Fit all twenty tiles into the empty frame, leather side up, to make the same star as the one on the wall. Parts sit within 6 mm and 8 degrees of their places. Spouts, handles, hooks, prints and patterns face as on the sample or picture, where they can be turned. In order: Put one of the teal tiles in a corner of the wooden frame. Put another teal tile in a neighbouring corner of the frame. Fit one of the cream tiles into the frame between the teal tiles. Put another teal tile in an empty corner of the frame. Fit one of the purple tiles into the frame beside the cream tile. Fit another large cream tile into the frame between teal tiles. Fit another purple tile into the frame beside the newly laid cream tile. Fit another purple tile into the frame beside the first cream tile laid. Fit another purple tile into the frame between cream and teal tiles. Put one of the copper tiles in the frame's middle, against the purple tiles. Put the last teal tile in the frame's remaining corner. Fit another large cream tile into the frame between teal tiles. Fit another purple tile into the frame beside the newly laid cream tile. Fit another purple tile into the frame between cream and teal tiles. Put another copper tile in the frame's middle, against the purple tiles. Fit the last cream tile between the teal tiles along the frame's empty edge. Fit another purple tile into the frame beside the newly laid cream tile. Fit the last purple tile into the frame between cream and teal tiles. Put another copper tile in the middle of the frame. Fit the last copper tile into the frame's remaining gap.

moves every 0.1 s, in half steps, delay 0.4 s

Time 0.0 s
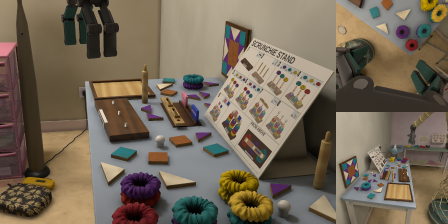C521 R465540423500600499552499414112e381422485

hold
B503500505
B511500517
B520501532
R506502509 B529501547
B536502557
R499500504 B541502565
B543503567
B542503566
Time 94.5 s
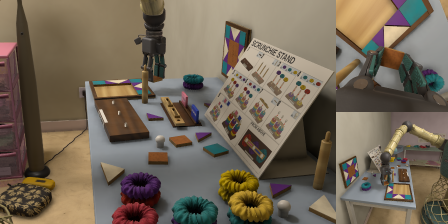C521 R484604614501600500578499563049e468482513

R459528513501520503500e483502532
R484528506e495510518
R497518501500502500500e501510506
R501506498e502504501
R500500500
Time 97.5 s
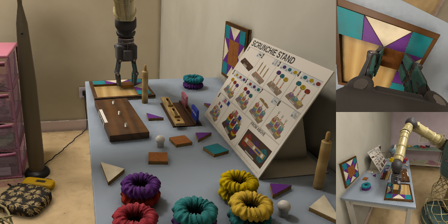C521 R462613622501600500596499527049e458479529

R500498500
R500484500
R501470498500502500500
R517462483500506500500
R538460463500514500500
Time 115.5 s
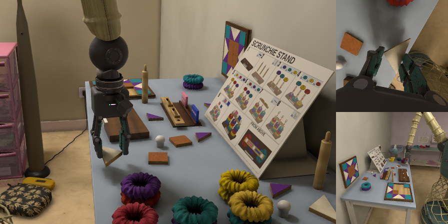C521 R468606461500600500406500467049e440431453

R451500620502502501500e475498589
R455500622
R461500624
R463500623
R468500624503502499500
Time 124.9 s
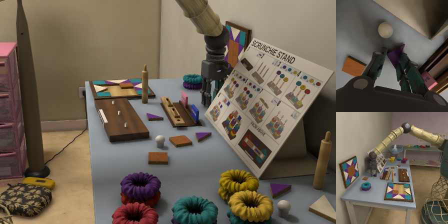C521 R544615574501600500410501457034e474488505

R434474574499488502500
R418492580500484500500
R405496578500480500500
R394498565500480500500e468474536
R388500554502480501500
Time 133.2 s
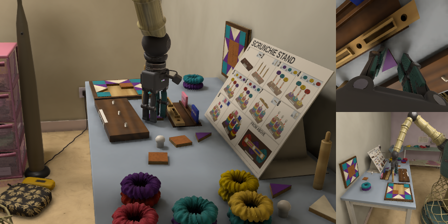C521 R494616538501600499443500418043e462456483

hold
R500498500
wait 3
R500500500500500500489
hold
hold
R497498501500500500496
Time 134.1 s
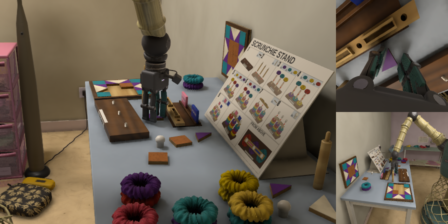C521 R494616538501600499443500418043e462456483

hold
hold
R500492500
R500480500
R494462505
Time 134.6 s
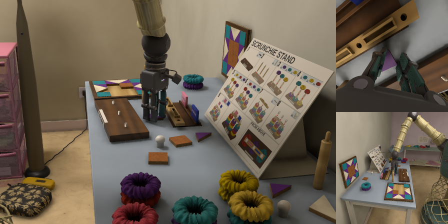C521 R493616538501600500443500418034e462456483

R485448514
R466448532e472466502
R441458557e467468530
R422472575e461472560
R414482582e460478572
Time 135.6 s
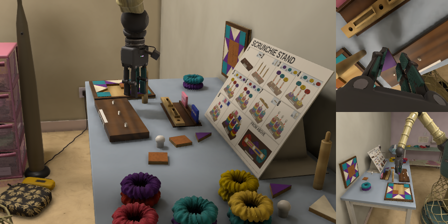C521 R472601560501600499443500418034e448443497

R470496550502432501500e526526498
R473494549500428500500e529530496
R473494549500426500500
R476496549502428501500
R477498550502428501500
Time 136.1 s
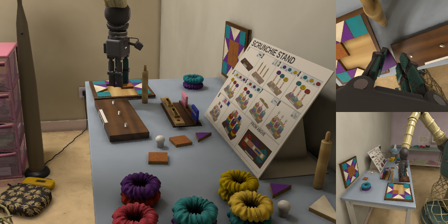C521 R460599576501600500474500403034e446445504

R476500549500428500500e530538509
R476502549500428500500e530542513
R476506549500430500500e525542517
R475514551500430500500e522546525
R479530541500446500500e518546530
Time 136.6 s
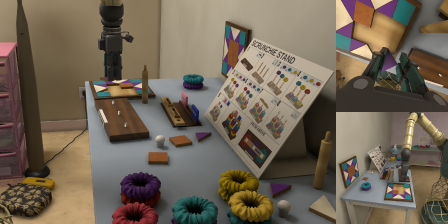C521 R452598591501600500549499413034e455456506

R488546524502472501500
R496548509502490501500
R499536502
R500520500501500498500
hold
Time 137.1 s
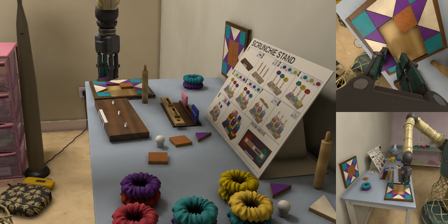C521 R447603603501600499586499449034e460466511

hold
hold
hold
hold
hold
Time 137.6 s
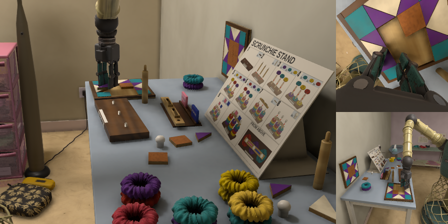C521 R447610603501600500587499451034e461470516

R500500500
R501502498
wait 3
R497504501
R497508501
R500514500
R500514500
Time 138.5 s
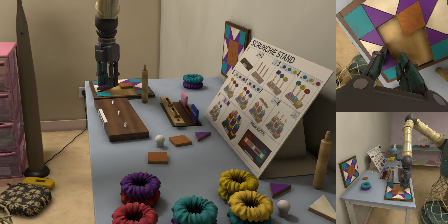C521 R447610603501600500587499451034e461471516

R497510498
R495504497
R495500497
R495500497
hold
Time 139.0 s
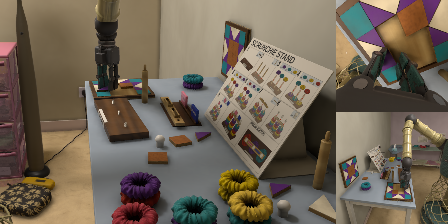C521 R447613603501600500587499451034e461472517

hold
hold
R500498500500500500527
hold
hold
hold
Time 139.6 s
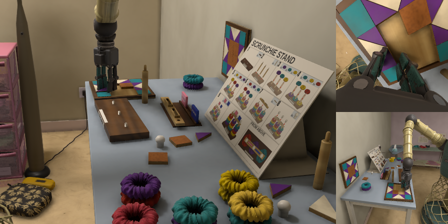C521 R446614602501600500587499451034e460471517

R499492502e505502493
R500478500
R512464501
R534458507500498500500
R565464516500492500500e523512467
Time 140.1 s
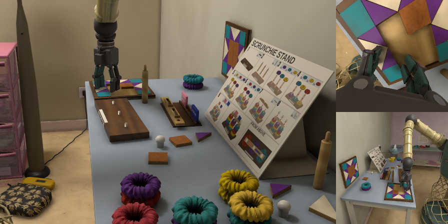C521 R446613602501600500587499451061e461471516

R600482521500486500500e536536469
R621496518500482500500e541550472
R627500510500478500500e539552471
R630498502500476500500e538554470
R632498496500476500500e534552472
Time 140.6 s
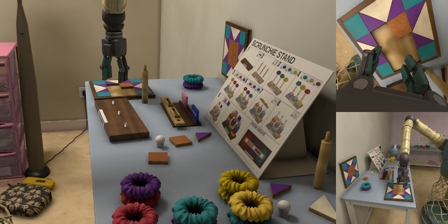C521 R460604605501600500590499456061e465473509

R631502491501476498500e529548476
R629502489501476498500e525550481
R630500488499476497500e522550486
R632500485499476497500e520552492
R631502483501474498500e517554497
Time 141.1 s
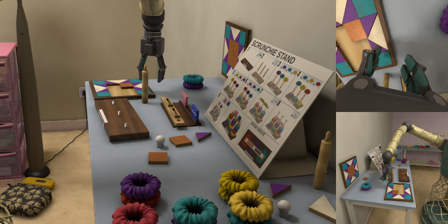C521 R496604605500600500597500477061e475488501

R628502484501474498500e513556506
R626502487499476497500e508562520
R623504488499478497500
R609510490502484497500
R590512489502490497500
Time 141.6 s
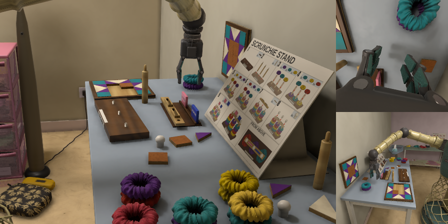C521 R532604600499600499600501501061e481504500

R558518494499494497500
R523522502
R504518505
hold
hold
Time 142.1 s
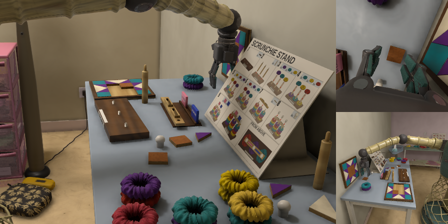C521 R558607596499600499599501514061e480520510

R499500502
hold
hold
R499508502
R499516502
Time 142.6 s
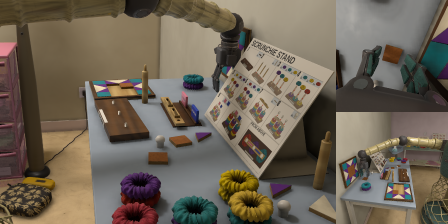C521 R559609597501600499599500515061e480522511

R499526502
R500528500
R500522500
R500512500
R498506499
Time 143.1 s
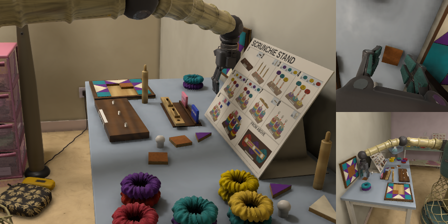C521 R559612597501600499599500515061e480523511

hold
hold
hold
R499500502500500500486
hold
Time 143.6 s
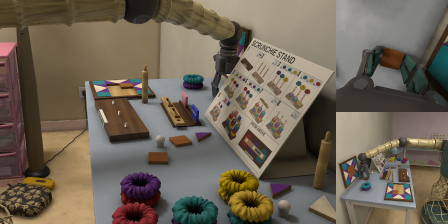C521 R559616597501600499599500515061e480526512

hold
hold
R500490500500500500496
R500474500
R489460502e504474483
R472448505
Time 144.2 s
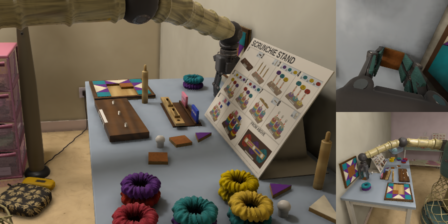C521 R559617597501600499599500515049e480526512

R444452510498498499500
R408466517498496499500
R383482521498496499500e499430466
R374490524498496499500e494438477
R372496523498496499500e491446489
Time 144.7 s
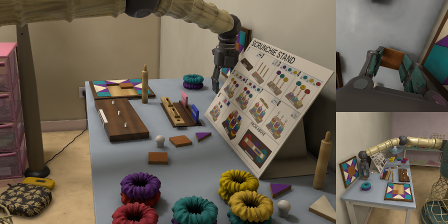C521 R556609597501600499599499515049e480520509

R370500522497496498500e486450500
R368500523497496498500e483454510
R368500525498494499500e481458516
R371498525497494501500e477460526
R370500527496496499500e473462532
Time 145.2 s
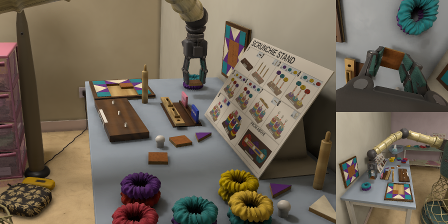C521 R523604604504600498598496518049e479498502

R367500527497496498500e470464540
R367500527498494499500e466466545
R374502524498494499500e465470547
R379504523498496499500e463474550
R393510521498498499500e467484548
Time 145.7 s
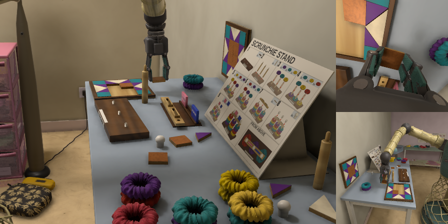C521 R487604611507600496597494523049e472486509

R417518515498498499500e474494541
R447522510e485504529
R478524504e497512515
R497520501
hold
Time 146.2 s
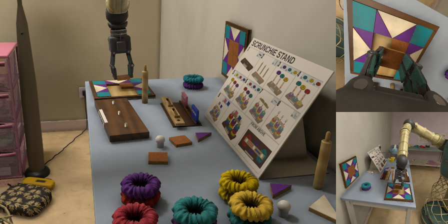C521 R454606617510599495596492527049e462480523

hold
hold
R500506500
R500510500
R497508501
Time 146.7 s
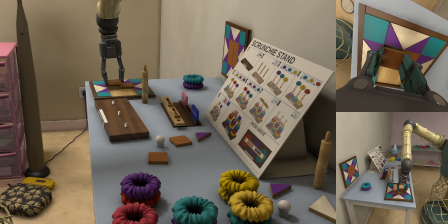C521 R450610618510599495596492527049e462482525

R496504502
R495502504
R495502504502500501500
R497504501504500508500
R500504500506500512500
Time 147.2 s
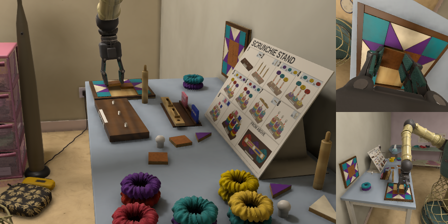C521 R449612618510599495596492527049e462483526

R501506498506500512500
R501506498506500509500
R501504498
hold
hold
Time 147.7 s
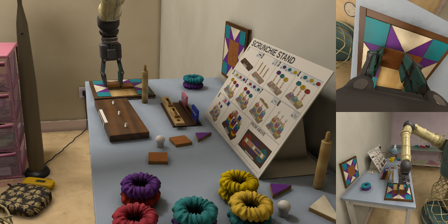C521 R449613618504600498596497527049e465486522

hold
R500500500500500500511
hold
hold
hold
R499490502
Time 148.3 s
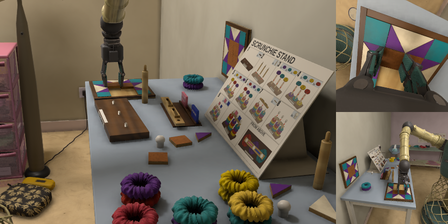C521 R449614618501600500596499527049e466487521

R499474502e501492491
R500446500e501478481
R498414499e495456472
R498390499e489444466
R497378501e486442464
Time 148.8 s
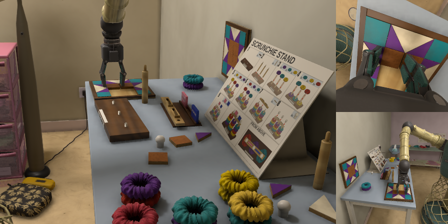C521 R449612618501600500596499527061e467486520

R500386500e486448468
R502404501e488458475
R500430500
R500456500
R500476500
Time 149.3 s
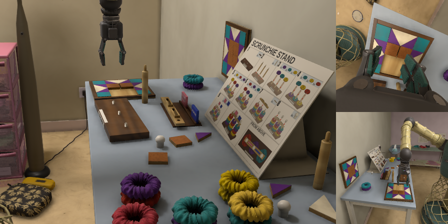C521 R449589618501600501596499527061e465475512

hold
hold
hold
R499500502
B500500499
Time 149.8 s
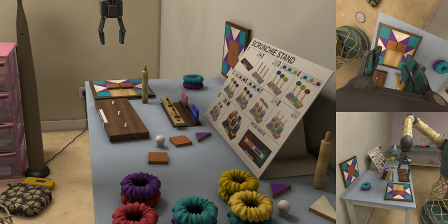C521 R449571618501600500596499527060e462467508

B504500492
B511500480
R506500499 B518499467
R507502497 B525499454
B531499445
B536498437
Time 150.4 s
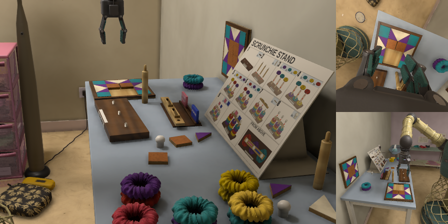C521 R454571616501600500597499524060e464467505

B539498430
R502500497 B540497428
B540497427
B538497432
B535498438
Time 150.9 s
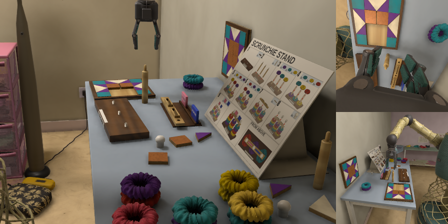C521 R488571593501600500600499505060e474467486

B531498446
B525499455
R497498501 B518499468
R497498505 B510499482
hold
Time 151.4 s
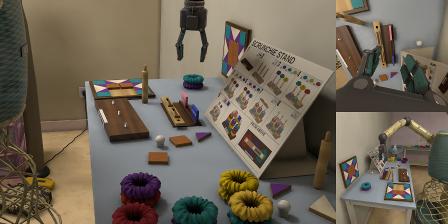C521 R527571550501600500597499477060e485467447

R497498505
R498498503
hold
hold
hold
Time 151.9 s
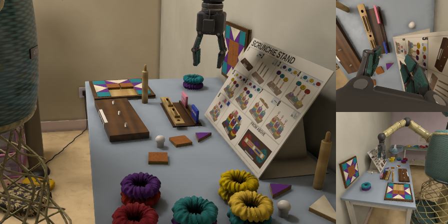C521 R534571540501600500596499471061e486467440

R502502487 B500500500
R504508469
R509514438
R512520413500498500500e491510428
R515524394500496500500e488518412
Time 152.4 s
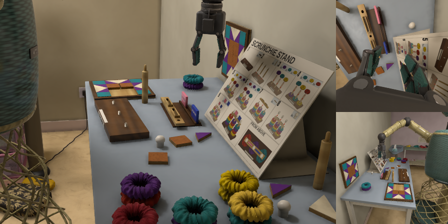C521 R534571540501600500596499471060e486467440

R516528382500494500500e483518408
R517530380500494500500e479520408
R516528382499492502500e477522411
R518528379497492501500e474524414
R518528379498492499500e472524415
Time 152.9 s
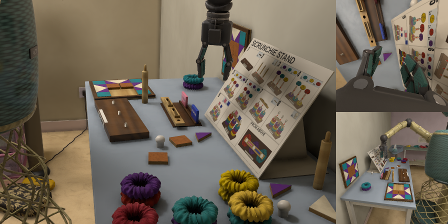C521 R538577514501600500596499474060e482469419

R517530380500492500500e469528418
R519528382500492500500e469530422
R523528382497492501500e469530430
R528528383497492501500e471530436
R534530385500492500500e474534443
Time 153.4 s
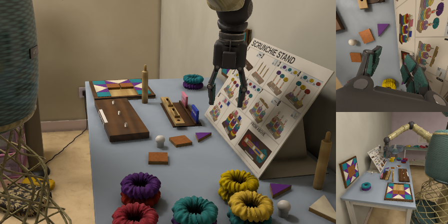C521 R542585480501600500598499481060e475477395

R540530386500492500500e476534450
R549530390498492499500e486538461
R559528397498492499500e495540472
R574526408498492499500e510540490
R586526418498492499500e524542507
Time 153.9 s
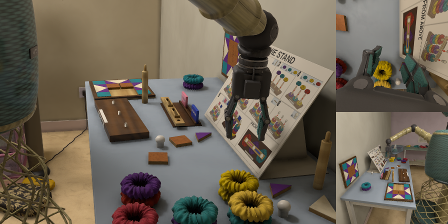C521 R549593451500600500599500488060e468484380

R593526433498494499500e536542522
R592526444498496499500e543544532
R577526459498496499500
R558530472
R531526487
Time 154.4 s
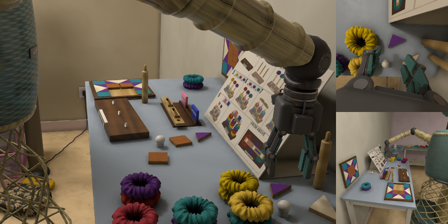C521 R571602422499600500600501496060e470498375

R510520500
R499510504
R499502504
hold
hold
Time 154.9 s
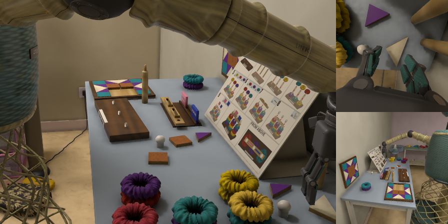C521 R584609414499600499600501498060e477506381

hold
hold
R499498504
hold
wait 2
R501506503
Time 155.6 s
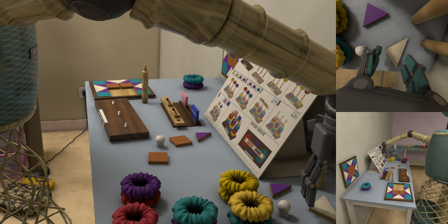C521 R584610415500600499600500498060e478506381

R502516501
R502524501
R500526500
R499522502
R499514502
R499506502e498508496
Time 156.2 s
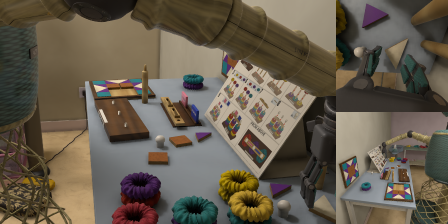C521 R584612415500600499600500498060e479508382

hold
hold
hold
R500498500500500500486
hold
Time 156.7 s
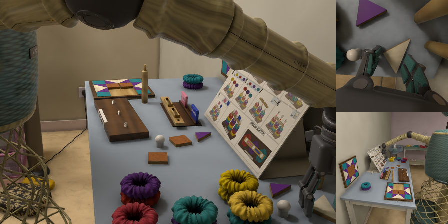C521 R584617415500600499600500498060e479510382

hold
hold
R501492503
R501476503498500499496
R499448502
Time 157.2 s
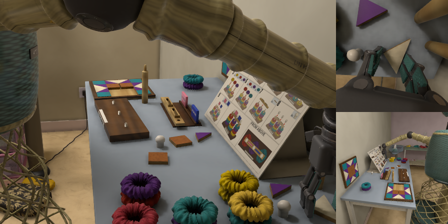C521 R584616415500600499600500498049e479510382

R497416501500502500500e482460490
R499396502502504501500e480456491
R499394502500506500500e482454495
R485410514499508502500
R464434534499510502500
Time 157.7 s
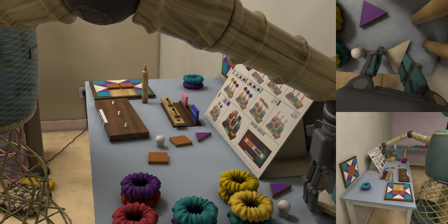C521 R584609415500600499600499498049e477504381

R440456556500512500500
R417468574500516500500e465456481
R406478586502520501500e467458484
R404486589502522501500e471458492
R402490588501522503500e477462498
